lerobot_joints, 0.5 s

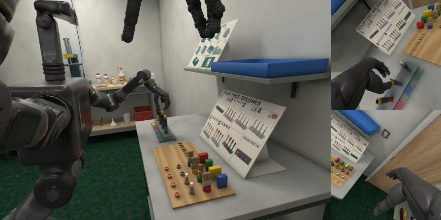R joints 153 72 -85 94 -81 115 -156, 324 -422 498, 1 0 -100, 100 -1 1, 96, tips 15 -12 123, 21 106 124, 4 106 125, -13 107 122, -28 104 102. L joints 36 60 -8 116 72 -90 5, 443 334 168, -2 2 -100, -90 43 3, 18, tips 15 -30 125, 24 -63 126, 7 -63 125, -10 -41 66, -21 -39 60. Torso joints 252. Base. Camera 255 -701 462, 19 94 -28, 97 -22 -7
{"right_j1.pos": 153.5, "right_j2.pos": 72.2, "right_j3.pos": -85.2, "right_j4.pos": 93.8, "right_j5.pos": -81.4, "right_j6.pos": 114.8, "right_j7.pos": -155.9, "right_grip.pos": 100, "right_thumb_x.pos": 15.0, "right_thumb_y.pos": -12.0, "right_thumb_z.pos": 123.1, "right_index_x.pos": 21.1, "right_index_y.pos": 105.7, "right_index_z.pos": 124.2, "right_middle_x.pos": 4.0, "right_middle_y.pos": 106.3, "right_middle_z.pos": 125.3, "right_ring_x.pos": -12.5, "right_ring_y.pos": 106.7, "right_ring_z.pos": 121.6, "right_little_x.pos": -28.1, "right_little_y.pos": 104.4, "right_little_z.pos": 102.2, "left_j1.pos": 36.3, "left_j2.pos": 59.9, "left_j3.pos": -7.5, "left_j4.pos": 115.6, "left_j5.pos": 72.1, "left_j6.pos": -89.6, "left_j7.pos": 5.2, "left_grip.pos": 19, "left_thumb_x.pos": 14.8, "left_thumb_y.pos": -30.1, "left_thumb_z.pos": 124.8, "left_index_x.pos": 24.1, "left_index_y.pos": -63.3, "left_index_z.pos": 125.6, "left_middle_x.pos": 6.7, "left_middle_y.pos": -63.2, "left_middle_z.pos": 125.4, "left_ring_x.pos": -9.5, "left_ring_y.pos": -40.6, "left_ring_z.pos": 65.7, "left_little_x.pos": -21.0, "left_little_y.pos": -39.3, "left_little_z.pos": 59.6, "t1.pos": 251.9, "forward.pos": 0.0, "left.pos": 0.0, "turn_left.pos": 0.0}

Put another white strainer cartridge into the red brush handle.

{"right_j1.pos": 153.5, "right_j2.pos": 72.2, "right_j3.pos": -85.2, "right_j4.pos": 93.8, "right_j5.pos": -81.4, "right_j6.pos": 114.8, "right_j7.pos": -155.9, "right_grip.pos": 100, "right_thumb_x.pos": 14.9, "right_thumb_y.pos": -12.0, "right_thumb_z.pos": 123.1, "right_index_x.pos": 21.1, "right_index_y.pos": 105.6, "right_index_z.pos": 124.3, "right_middle_x.pos": 3.9, "right_middle_y.pos": 106.3, "right_middle_z.pos": 125.3, "right_ring_x.pos": -12.6, "right_ring_y.pos": 106.7, "right_ring_z.pos": 121.6, "right_little_x.pos": -28.2, "right_little_y.pos": 104.3, "right_little_z.pos": 102.2, "left_j1.pos": 48.7, "left_j2.pos": 47.4, "left_j3.pos": -21.8, "left_j4.pos": 121.8, "left_j5.pos": 67.4, "left_j6.pos": -95.3, "left_j7.pos": 13.0, "left_grip.pos": 20, "left_thumb_x.pos": 14.9, "left_thumb_y.pos": -30.5, "left_thumb_z.pos": 124.7, "left_index_x.pos": 24.1, "left_index_y.pos": -63.6, "left_index_z.pos": 125.6, "left_middle_x.pos": 6.7, "left_middle_y.pos": -63.5, "left_middle_z.pos": 125.4, "left_ring_x.pos": -9.5, "left_ring_y.pos": -40.6, "left_ring_z.pos": 65.7, "left_little_x.pos": -20.7, "left_little_y.pos": -39.3, "left_little_z.pos": 59.9, "t1.pos": 251.9, "forward.pos": 0.0, "left.pos": 0.0, "turn_left.pos": 0.0}
